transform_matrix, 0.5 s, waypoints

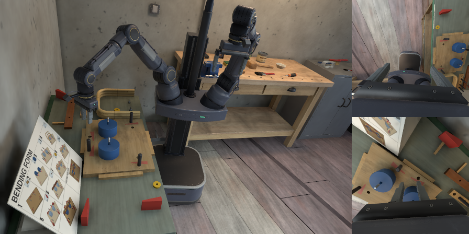R 410 -578 919, 0 0 -100, -64 -77 0, 33. L 446 21 1259, 0 0 -100, 0 -100 0, 110. Base. Camera 1370 -348 1601, -83 17 -54, 9 98 16
right matrix: 0.767 -0.642 0.000 0.410 -0.642 -0.767 0.001 -0.578 0.000 -0.001 -1.000 0.919; gripper: 0.033
left matrix: 1.000 0.000 -0.002 0.446 0.000 -1.000 0.001 0.021 -0.002 -0.001 -1.000 1.259; gripper: 0.110
base: 0.000 0.000 0.000

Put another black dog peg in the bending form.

right matrix: 0.767 -0.642 -0.004 0.226 -0.642 -0.767 0.001 -0.631 -0.004 0.001 -1.000 0.912
left matrix: 1.000 0.000 -0.002 0.445 0.000 -1.000 0.001 0.021 -0.002 -0.001 -1.000 1.259
